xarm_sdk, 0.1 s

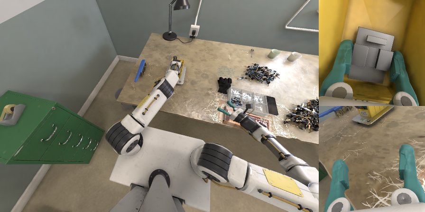R 412 -302 131, 66 73 -19, 74 -67 -1, 72. L 718 51 45, 53 0 -85, 0 -100 0, 50. Camera 7 14 715, 46 12 -88, 24 -97 0
right.set_servo_cartesian([411.5, -301.5, 130.9, -177.3, -79.0, 45.0])
right.set_gripper_position(850)
left.set_servo_cartesian([717.8, 50.8, 44.8, -179.9, -32.1, 0.1])
left.set_gripper_position(587)

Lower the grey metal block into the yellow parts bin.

right.set_servo_cartesian([411.5, -301.5, 131.0, -177.7, -79.1, 45.5])
left.set_servo_cartesian([717.9, 50.6, 41.7, -179.9, -32.2, 0.1])
left.set_gripper_position(476)
